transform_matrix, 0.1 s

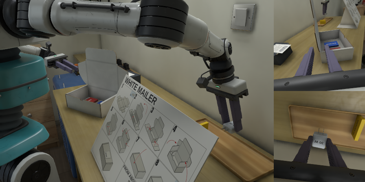R 404 -652 109, 15 -24 -96, 57 82 -12, 41. L 502 205 149, 0 -97 -26, -100 0 0, 32. Base. Camera -289 -738 494, 77 51 -38, 54 -84 -3
right matrix: -0.810 0.566 0.154 0.404 0.524 0.816 -0.244 -0.652 -0.263 -0.117 -0.958 0.109; gripper: 0.041
left matrix: 0.002 -1.000 -0.004 0.502 -0.261 0.003 -0.965 0.205 0.965 0.003 -0.261 0.149; gripper: 0.032
base: 0.000 0.000 0.000

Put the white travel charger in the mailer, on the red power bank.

right matrix: -0.853 0.493 0.174 0.413 0.451 0.862 -0.229 -0.591 -0.263 -0.117 -0.958 0.112; gripper: 0.037
left matrix: 0.002 -1.000 -0.004 0.502 -0.261 0.003 -0.965 0.205 0.965 0.002 -0.261 0.149
